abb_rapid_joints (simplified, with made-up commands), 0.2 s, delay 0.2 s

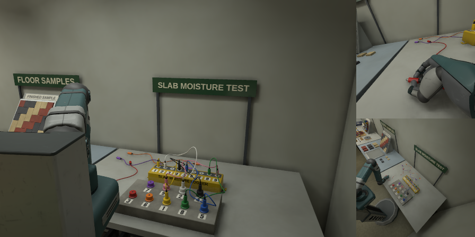R joints -22 71 128 -79 65, 470 208 3, 32 72 -62, 91 -41 0, 2, tips 18 34 107, 19 56 110, 7 44 63. Torso joints 757. Base. Camera -420 -315 597, 96 9 -25, 9 -100 0
MoveAbsJ [-22.2,70.6,127.9,-79.1,64.7], v10, fine, tool0;
g_MoveTo 1.9;
Set_thumb [17.9,33.5,107.4];
Set_index [18.6,56.4,110.0];
Set_middle [6.8,44.4,63.3];
Set_torso [756.8];
Set_base [0.0,0.0,0.0];

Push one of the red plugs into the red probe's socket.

MoveAbsJ [-22.2,71.1,127.5,-79.3,64.6], v100, fine, tool0;
g_MoveTo 0.1;
Set_thumb [20.9,60.3,87.9];
Set_index [24.3,30.6,88.5];
Set_middle [6.8,45.3,62.6];
Set_torso [773.6];
